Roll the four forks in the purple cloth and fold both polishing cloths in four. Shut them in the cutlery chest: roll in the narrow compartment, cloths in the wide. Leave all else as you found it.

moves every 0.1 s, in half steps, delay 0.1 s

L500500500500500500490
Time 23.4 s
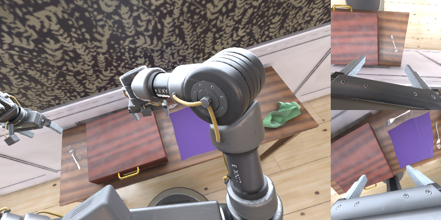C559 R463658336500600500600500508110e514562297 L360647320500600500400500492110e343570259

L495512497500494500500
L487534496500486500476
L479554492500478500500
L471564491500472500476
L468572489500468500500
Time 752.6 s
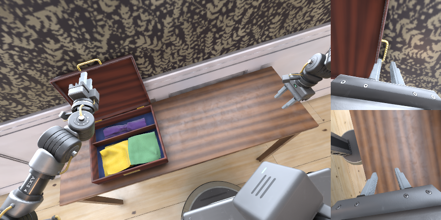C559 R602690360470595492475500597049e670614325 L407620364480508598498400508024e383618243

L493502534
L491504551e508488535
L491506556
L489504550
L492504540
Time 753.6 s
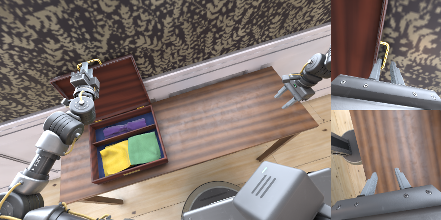C559 R602690360470595492475500597049e670614325 L404621378480508598498400508024e385616253

L499500502500500500497
L497502505502498501500
L497502510504494502494
L497504516507492503500
L498504519508492502500
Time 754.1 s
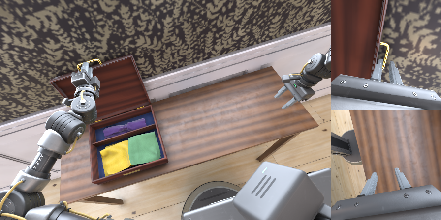C559 R602690360470595493475500597049e670614325 L404621380477505597499400505018e386616256

L496504518506494501500
L497502516505496503500
L497500512
L497500510
L497500510
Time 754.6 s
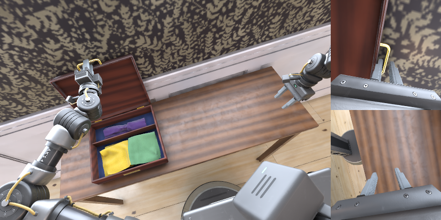C559 R602690360470595492475500597049e670614325 L403622384474501596500400501018e387617260

L497500510
L497500510
L498500508
L499500506
L498500504
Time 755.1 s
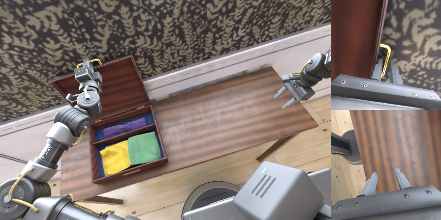C559 R602690360470595492475500597049e670614325 L402622386474501597500400501018e387617261

hold
hold
L500498500
Le502494501
hold
L500500500
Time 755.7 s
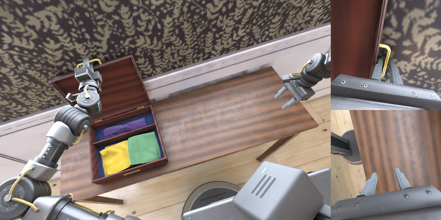C559 R602690360470595492475500597049e670614325 L402622386474501597500400501018e388617262

hold
L500500500501500498493
L500500500
hold
hold
L500500500500500500496
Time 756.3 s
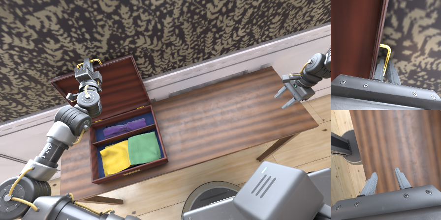C559 R602690360470595492475500597049e670614325 L402622387474501597499400501011e388617262

hold
hold
hold
L500498500500500500495
L500498500500500500495
hold
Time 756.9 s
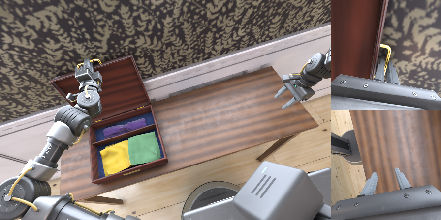C559 R602690360470595492475500597049e670614325 L402622387474501597500400502008e388617262

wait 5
L503496490
L505494480
L507494472
L508494469
L509494467
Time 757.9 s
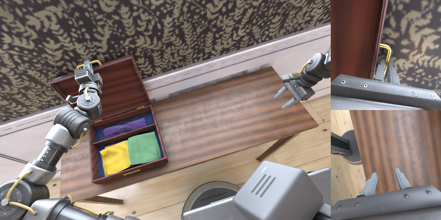C559 R602690360470595492475500597049e670614325 L403621382474501596500400501008e386617258

L507494466
L507496466
L508496464e494498475
L507498463e495494473
L507498463496500498500e496494476
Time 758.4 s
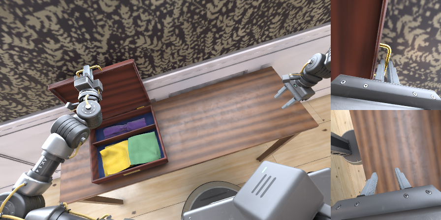C559 R602690360470595492475500597049e670614325 L406620374474501597500400501008e385617252

L507500463495498497500e497490474
L507500461493498497500e499490479
L507502461491500496500e499488479
L507502461488500497500
L507502461487500496500
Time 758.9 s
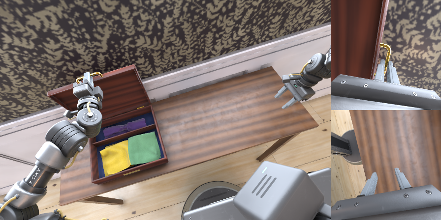C559 R603690360470595492475500597049e670614325 L408621364474509596498400509009e384614247

L508504460485500495500
L508506460483500494500
L508506460481500493500
L508510460479500492500
L510512460477500493500
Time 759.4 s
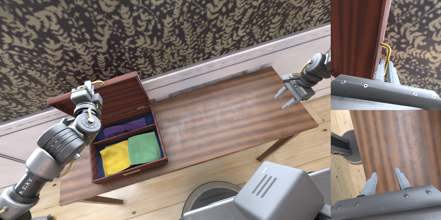C559 R603690360470595492475500597049e670614325 L411622354475525593494403524009e386607243

L509514462475500492500
L509514462475500492500e513466491
L509516462475500492500
L507518461475500492500
L507522461475498492500
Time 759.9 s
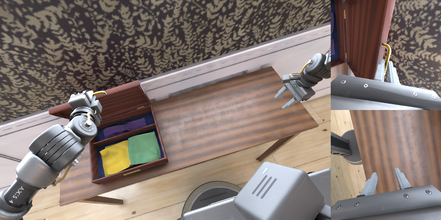C559 R603690360470595492475500597049e670614325 L414625344477546586488411544008e389600241

L508524460473498492500
L509526462472500493500e512472493
L508528464473500492500e513470486
L507528466473500492500e511474490
L506528469475500492500
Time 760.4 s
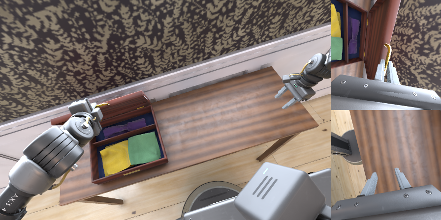C559 R603690360470595493475500597049e670614325 L417630333480565573482424563009e391594239

L505524476478500494500
L502520481484500497500
L500514491490500497500
hold
hold
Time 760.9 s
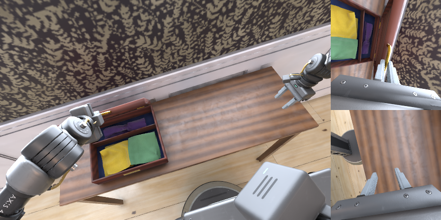C559 R603690360470595493475500597049e670614325 L418633329482574565480432571008e392592238

hold
L500514496492500498500
L504522482484500497500e508486497
L505528471478500494500e512480493
L507532468474500494500e511480496
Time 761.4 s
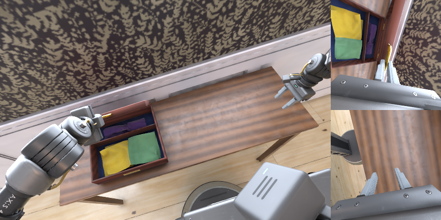C559 R603690360470595493475500597049e670614325 L419636325484580558478439577008e394590237

L508532464472500493500e507486503
L507534461472500493500e505492507
L507536461474502494500e504496506
L507536461476502495500
L507536461478502496500
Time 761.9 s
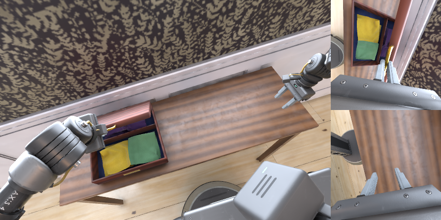C559 R603690360470595492475500597049e670614325 L422644315490591539475459588009e395588238

R497500501 L507538461478500496500
L507540463479502497500
L507542463482502496500
L507544466482502496500
L507546466482502496500
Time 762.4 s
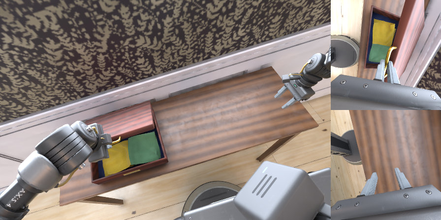C559 R602690360470595492475500597049e670614326 L424654306494597524473476593009e393591240

L507546468484502497500
L506546469486502498500
R501498498 L506546474486504498500e496510509
L505548476486504498500e497508512
L505548476487502498500
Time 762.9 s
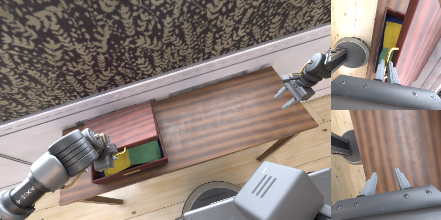C559 R603690360470595492475500597049e670614325 L426665298498599511472489595009e392594241

L505550476487502498500
L504550478490504497500
L505550480490504497500
L504550482490502497500
L503550484492502498500
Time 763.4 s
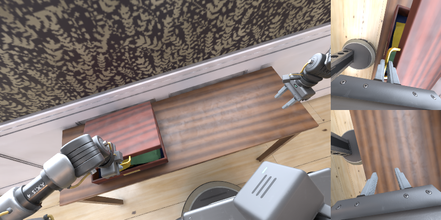C559 R603690360470595492475500597049e670614325 L428678292500600501472499596008e389599245

L502550486494504499500
L503550488494504499500
L503552490494504499500e498518523
L502550492494504499500e499516521
L501544494e498516519
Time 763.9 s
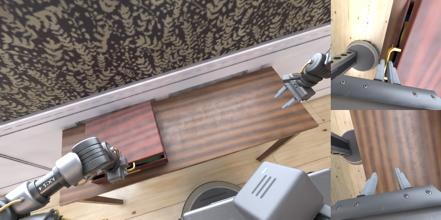C559 R603690360470595492475500597049e670614325 L429691289502600495472505596008e388605249

L500538496497502501500
L501532498498502499500
L501528498
L500524500498504499500
R500500500 L500520500
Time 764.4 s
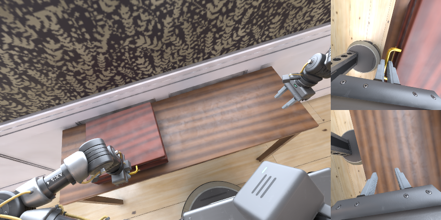C559 R602690360470595492475500597049e670614325 L429699288503600493472507596008e387609252

L500516500
L500512500500502500500
hold
hold
hold
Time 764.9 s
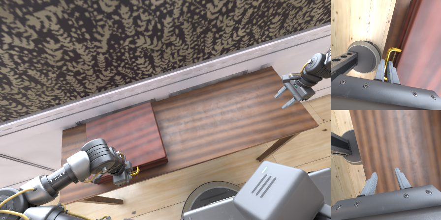C559 R603690360470595492475500597049e670614325 L429702288503600493472508596008e387611253

L499502502
L499504502
L499504502
L499504502
hold
hold
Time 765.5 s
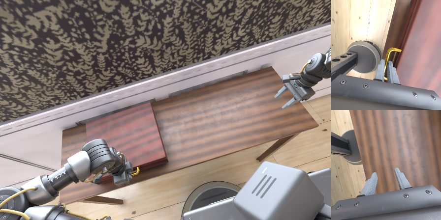C559 R602690360470595492475500597049e670614325 L429703287503600493472508596008e387611253

hold
L499498502499502502508
hold
L499498502500502500510
L499498502500502500506
L500500500
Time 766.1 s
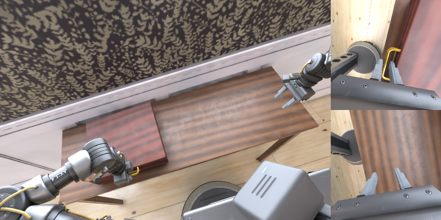C559 R603690360470595492475500597049e670614325 L429702288503600492473508596018e387611254

hold
L500500500500500500506
L500500500
hold
hold
L500492500
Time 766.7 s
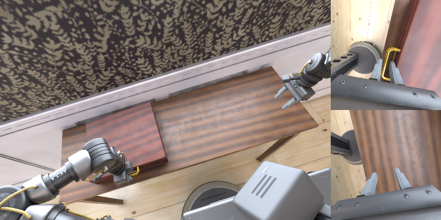C559 R602690360470595492475500597049e670614325 L429703288502600492473508596021e387611254

L500476500
L500458500500500500503
L501444498
L500442500500500500507
L501446503
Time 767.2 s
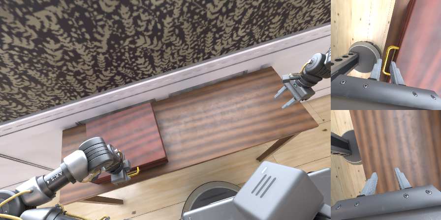C559 R602690360470595492475500597049e670614325 L429694288503600492473508596030e388606250

L498448508500500500512
L499448511
L498448514500500500515e516464494
L499452515e518460495
L497454516500500500515e519462498
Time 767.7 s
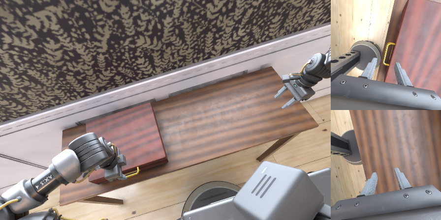C559 R602690360470595492475500597049e670614325 L429681290503600493473508596058e390598248

L497458516e521460497
L497462516500500500509e521462499
L498468513
L498478508
L498490504
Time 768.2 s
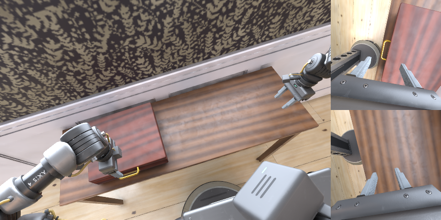C559 R603690360470595492475500597049e670614325 L428671294503600493474508596080e394591247

hold
hold
hold
hold
hold
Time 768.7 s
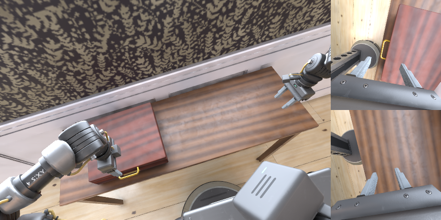C559 R602690360470595492475500597049e670614325 L428670294503600493474508596080e394591247

hold
hold
hold
hold
hold
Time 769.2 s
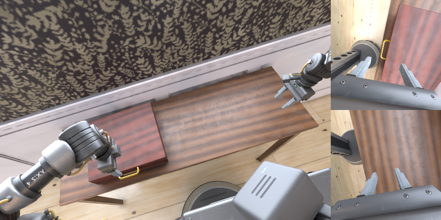C559 R602690360470595492475500597049e670614325 L428670294503600493474508596080e394591247

done
